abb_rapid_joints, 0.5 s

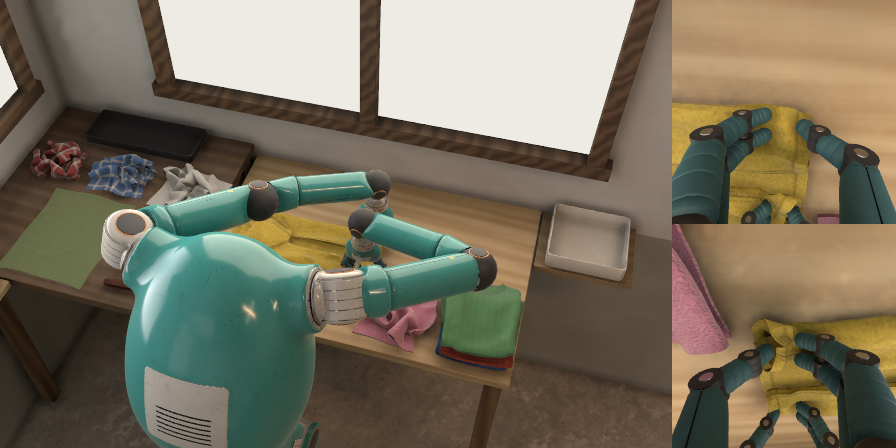R joints 68 67 -64 129 61 -80 -12, 398 -189 779, 16 4 -99, -1 100 4, 20, tips 0 -19 144, 12 18 145, -12 18 145. L joints 102 -12 -67 27 66 -80 150, 519 -189 780, 12 2 -99, 0 -100 -2, 24, tips 0 21 146, 12 -20 147, -12 -20 146. Torso joints 431. Base. Camera -824 -537 2407, 63 21 -75, 30 -95 -2
T_ROB_R: MoveAbsJ [68.1,66.8,-64.2,128.7,60.6,-79.9,-12.1], vmax, fine, tool0;
T_ROB_R: g_MoveTo 19.7;
T_ROB_R: Set_thumb [0.0,-18.7,144.0];
T_ROB_R: Set_index [11.5,18.5,144.6];
T_ROB_R: Set_middle [-11.5,17.7,145.2];
T_ROB_L: MoveAbsJ [102.3,-11.9,-67.3,27.1,65.6,-79.9,150.1], vmax, fine, tool0;
T_ROB_L: g_MoveTo 24.0;
T_ROB_L: Set_thumb [0.0,21.0,145.6];
T_ROB_L: Set_index [11.5,-20.2,146.7];
T_ROB_L: Set_middle [-11.5,-19.9,146.1];
Set_torso [431.1];
Set_base [0.0,0.0,0.0];

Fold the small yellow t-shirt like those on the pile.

T_ROB_R: MoveAbsJ [68.1,66.1,-64.7,128.4,60.0,-80.5,-11.7], vmax, fine, tool0;
T_ROB_R: g_MoveTo 0.0;
T_ROB_R: Set_thumb [0.0,-4.7,140.7];
T_ROB_R: Set_index [11.5,7.0,143.5];
T_ROB_R: Set_middle [-11.5,4.9,142.6];
T_ROB_L: MoveAbsJ [101.3,-10.3,-67.6,30.3,65.2,-80.2,151.5], vmax, fine, tool0;
T_ROB_L: g_MoveTo 0.0;
T_ROB_L: Set_thumb [0.0,6.6,140.1];
T_ROB_L: Set_index [11.5,-8.2,143.3];
T_ROB_L: Set_middle [-11.5,-7.9,143.2];
Set_base [0.2,0.1,0.0];
